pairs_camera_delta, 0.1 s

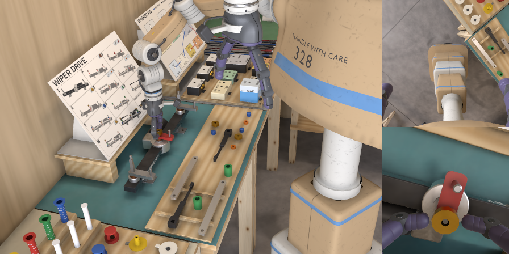R -112 25 1537, 7 84 54, -10 54 -83, 35, tips 0 -26 130, 0 26 131. L 96 -77 828, 7 84 54, -54 -42 73, 126, tips 0 75 146, 0 -74 147. Base. Camera 915, -7 -84 -54

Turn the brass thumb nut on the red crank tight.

R: position x=+1 y=+0 z=+0 rotation rx=-2.0 ry=-23.6 rz=-15.3 grip=+1 thumb thumb_x=+0 thumb_y=+0 thumb_z=+0 index index_x=+0 index_y=+0 index_z=+0 | L: position x=+0 y=+0 z=+0 rotation rx=+0.0 ry=+0.0 rz=+0.1 | base forward=+0 left=+0 turn_left=+0.0
